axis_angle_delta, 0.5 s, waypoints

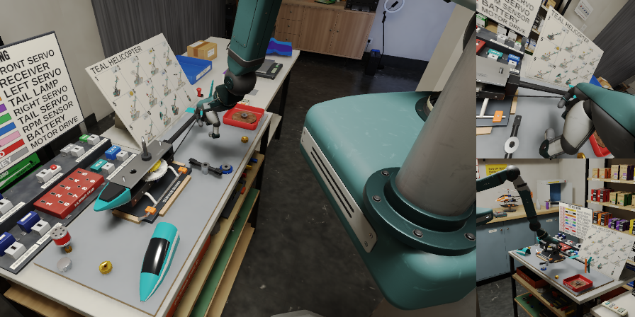R 528 303 125, -4 9 -100, 92 40 0, 30, tips 16 16 107, 16 78 107, 6 44 74. Base. Camera -188 359 604, 76 -17 -63, -18 -98 5

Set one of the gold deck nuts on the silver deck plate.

position: 8.8 -14.1 -7.0; rotation: -0.48 -0.16 -0.86 10.7; thumb: 0.0 -0.1 0.0; index: 0.1 0.1 0.0; middle: 0.0 0.0 0.0
base: 0.0 0.0 0.0
